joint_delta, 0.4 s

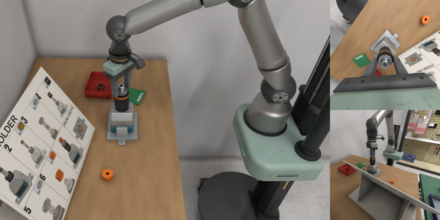R joints 10 26 12 91 -6 64 43, 578 -13 187, 0 0 -100, 64 77 0, 48. Torso joints 461. Camera 528 818 868, -9 -73 -68, -100 6 7

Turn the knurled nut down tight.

R572510599500450504055500
